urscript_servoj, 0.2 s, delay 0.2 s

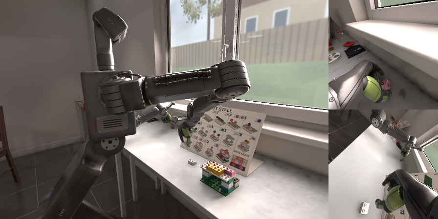R joints 100 30 -123 115 87 -24 -13, 376 -7 866, 13 0 -99, -6 100 -1, 28, tips 15 17 124, 15 76 125, 6 43 74, -10 40 66, -21 40 59. L joints 11 27 8 93 -5 -73 86, 522 495 802, 50 -7 -87, -13 -99 0, 30, tips 15 -16 124, 15 -78 126, 6 -44 74, -10 -40 66, -21 -39 60. Torso joints 406. Base. Camera -19 -738 1234, 35 91 -22, 93 -37 -3
servoj([1.7488, 0.5263, -2.1397, 2.0078, 1.5157, -0.4244, -0.2246]) # right
rq_move(182) # right
set_thumb([0.015, 0.017, 0.124]) # right
set_index([0.015, 0.076, 0.125]) # right
set_middle([0.006, 0.043, 0.074]) # right
set_ring([-0.010, 0.040, 0.066]) # right
set_little([-0.021, 0.040, 0.059]) # right
servoj([0.2003, 0.4710, 0.1443, 1.6220, -0.0907, -1.2679, 1.5041]) # left
rq_move(175) # left
set_thumb([0.015, -0.016, 0.124]) # left
set_index([0.015, -0.078, 0.126]) # left
set_middle([0.006, -0.044, 0.074]) # left
set_ring([-0.010, -0.040, 0.066]) # left
set_little([-0.021, -0.039, 0.060]) # left
set_torso([0.406])
set_base([0.000, 0.000, 0.0000])

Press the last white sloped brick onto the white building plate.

servoj([1.4911, 0.6121, -1.9856, 1.7774, 1.9659, -0.6642, -0.9872]) # right
rq_move(181) # right
set_little([-0.021, 0.039, 0.059]) # right
servoj([0.1985, 0.4707, 0.1447, 1.6208, -0.0910, -1.2652, 1.5050]) # left
rq_move(174) # left
set_middle([0.006, -0.044, 0.073]) # left
set_ring([-0.010, -0.040, 0.065]) # left
set_torso([0.407])
set_base([0.000, 0.000, 0.0001])
